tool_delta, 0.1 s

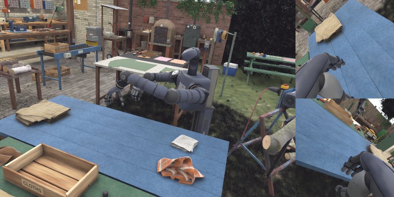R -30 708 1702, -12 98 -17, -60 -21 -77, 35, tips 15 22 124, 21 72 125, 4 72 125, -13 72 121, -28 74 109. L -166 600 1342, 14 99 -5, 91 -15 -38, 92, tips 15 7 125, 21 -100 126, 3 -101 126, -12 -101 122, -28 -100 105. Base. Camera 1621, 3 38 93, 100 -9 0

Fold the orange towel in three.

R501501500500500500499t500500501i500501500m500500500r500500500l500500500 L498501501500500500499t500500500i500500500m500499500l500500500 B508500542
